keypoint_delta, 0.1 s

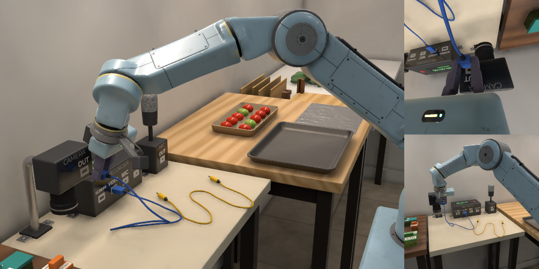R -207 405 888, -30 94 15, -44 0 -90, 20. Base. Camera 554, 0 34 94, 100 1 0

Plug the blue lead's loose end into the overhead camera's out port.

R496500502492499483509499518 B500500500
